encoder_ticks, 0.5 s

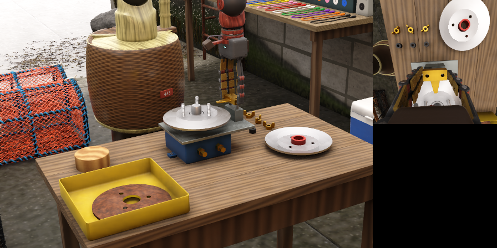R joints 10 40 3 93 0 43 -85, 676 -110 155, 1 0 -100, 96 -27 1, 63. Torso joints 265. Base. Camera 1846 -1271 727, -71 59 -37, 65 76 -4
2160,2503,2079,3106,2051,2538,1085,63,265,0,0,2048

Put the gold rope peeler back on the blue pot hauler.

2159,2504,2080,3106,2050,2540,1087,54,265,0,0,2048
